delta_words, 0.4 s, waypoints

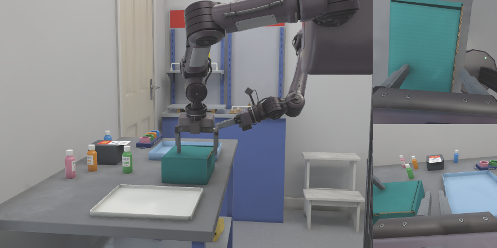R 120 239 1632, -93 33 14, 15 0 99, 15. L 34 290 1439, 2 97 26, 99 2 -16, 110. Base. Camera 388, 0 14 99, 100 1 0

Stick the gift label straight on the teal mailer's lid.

R left 76 down 5 away 13 tipaway 20 ccw 10 tipright 3 L left 29 up 46 near 43 tipaway 6 tipright 3 close 40 B500500500
